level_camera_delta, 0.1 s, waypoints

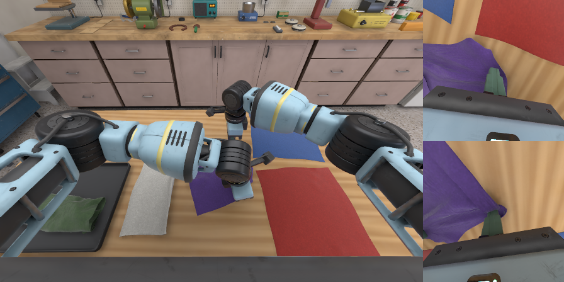R 80 482 421, 1 100 -1, 1 1 100, 0. L 95 481 232, 23 95 19, 17 15 -97, 0. Base. Head 0 49. Camera 1357, 0 75 66, 100 0 0

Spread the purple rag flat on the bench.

R500500500501500501500 L500504492499500500501 B500500500
